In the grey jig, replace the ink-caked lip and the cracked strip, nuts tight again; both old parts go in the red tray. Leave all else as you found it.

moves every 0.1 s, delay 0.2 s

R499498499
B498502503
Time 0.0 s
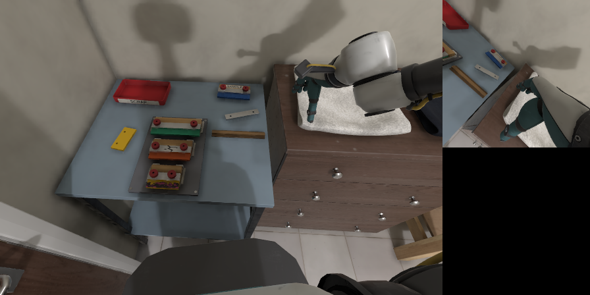C554 R560598363500600500489500599096t515488623i521606624m504606625r487607622l472604602e601501286 E494553

B491507511
B482513521
B473519531
R496496495 B465524541
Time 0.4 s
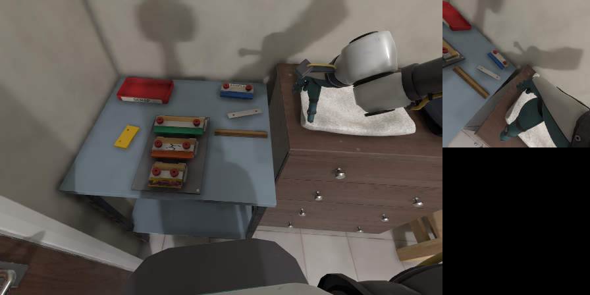C554 R559599362499600499489501599096t515488623i521606624m504606625r487607622l472604602e601501284 E494553

B458528549
B454531553
B450533557
B449534559
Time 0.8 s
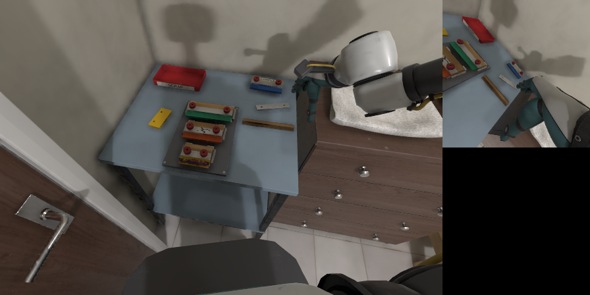C554 R559598362500600500489500599096t515488623i521606624m504606625r487607622l472604602e604501285 E494553

B450533558
B452532556
B456529551
B461526546
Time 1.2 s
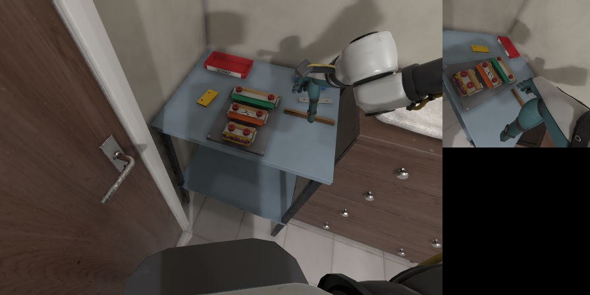C554 R560598363500600500489500599096t515488623i521606624m504606625r487607622l472604602e605501286 E494553

B469522537
B477517528
B485511518
hold
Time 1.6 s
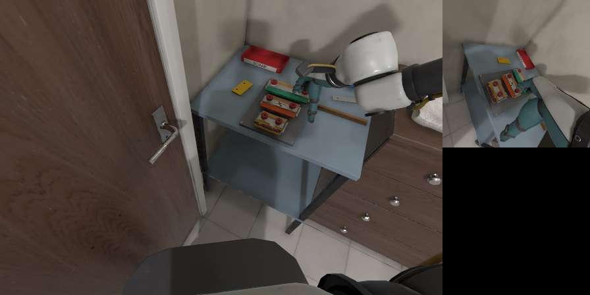C554 R561598364500600500489500599096t515488623i521606624m504606625r487607622l472604602e604502287 E494553

hold
hold
hold
hold
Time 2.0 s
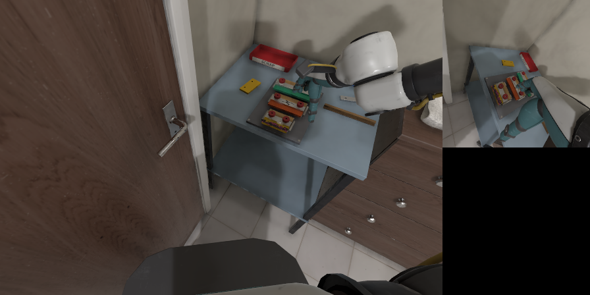C554 R561598364500600500489500599096t515488623i521606624m504606625r487607622l472604602e601502286 E494553

hold
hold
hold
hold
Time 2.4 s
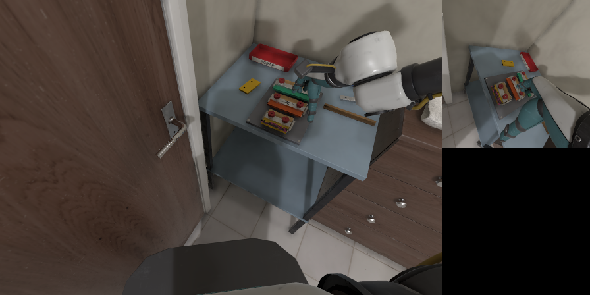C554 R560598363500600500489500599096t515488623i521606624m504606625r487607622l472604602e601501286 E494553

E498499
E481495
R498498499 E451487
E419478
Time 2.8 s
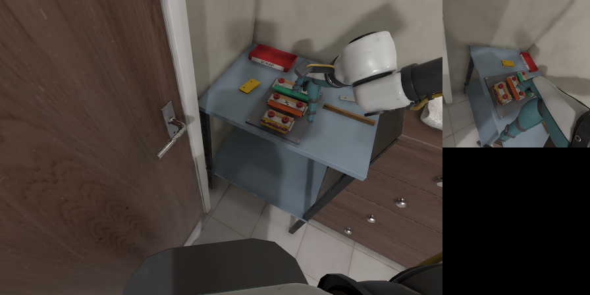C554 R559598363500600500488500599096t515488623i521606624m504606625r487607622l472604602e601501286 E493553

E398472
E396472
E416477
E449486
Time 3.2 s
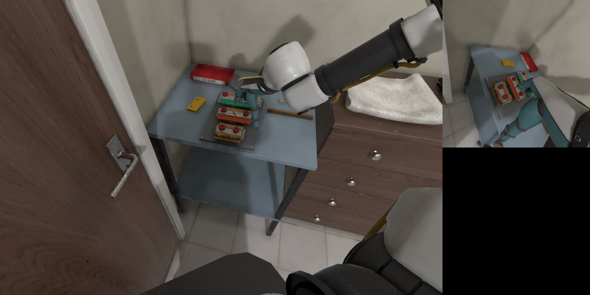C549 R513600373500600500456500590096t515488623i521606624m504606625r487607622l472604602e578503314 E474548

hold
hold
hold
hold
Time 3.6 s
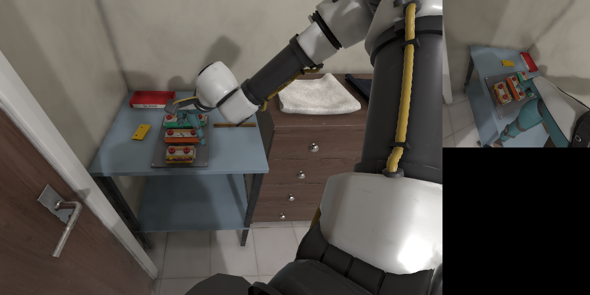C545 R481601371500600500437500577096t515488623i521606624m504606625r487607622l472604602e557504328 E461544

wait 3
R500498499
R501497501501501501500
R502495503501502502500
R503494505501503502500
R504493508501504502500
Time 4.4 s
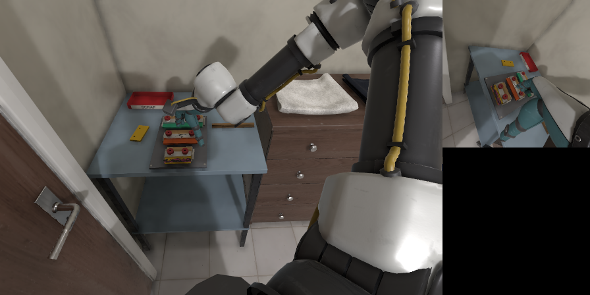C545 R480600371499600500437500577096t515488623i521606624m504606625r487607622l472604602e558504328 E461544

R505491510501505503500
R506490511502505504500
R508489513502506505500
R510489515502507506500
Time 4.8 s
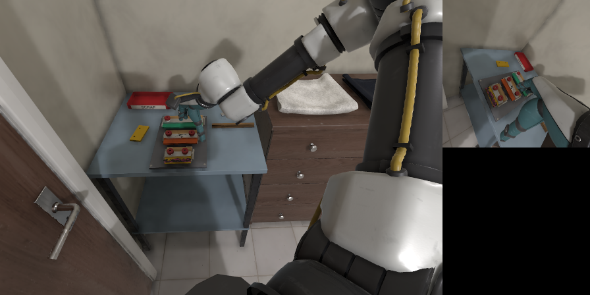C545 R482598375496600502441496581096t515488623i521606624m504606625r487607622l472604602e562506328 E461544

R512489516502508506500
R513488517502509506500
R515488517502510507500
R516488517501510507500
